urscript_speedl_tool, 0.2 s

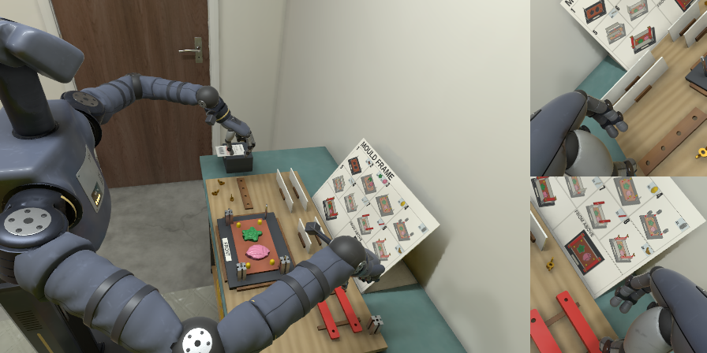R 263 688 488, 2 100 2, 76 -3 65, 38, tips 16 20 124, 24 73 126, 6 73 125, -10 40 66, -21 39 60. L -46 664 980, 0 100 0, -100 0 -2, 33, tips 15 -23 125, 24 -71 125, 7 -71 125, -10 -40 66, -22 -39 59. Base. Camera 847, 4 62 79, 100 -7 0

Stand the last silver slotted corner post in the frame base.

speedl(in_tool([-0.193, 0.055, 0.018, 0.01, 0.02, 1.21]), a=5) # right
rq_move(154) # right
set_thumb([-0.006, -0.004, 0.000]) # right
set_index([0.000, 0.000, 0.000]) # right
set_middle([0.000, 0.000, 0.000]) # right
set_ring([0.000, 0.000, 0.000]) # right
set_little([0.000, 0.000, 0.000]) # right
speedl(in_tool([0.000, 0.000, 0.000, 0.00, 0.00, 0.00]), a=5) # left
rq_move(167) # left
set_thumb([0.000, 0.000, 0.000]) # left
set_index([0.000, 0.000, 0.000]) # left
set_middle([0.000, 0.000, 0.000]) # left
set_ring([0.000, 0.000, 0.000]) # left
set_little([0.000, 0.000, 0.000]) # left
set_base([0.000, 0.000, 0.00])
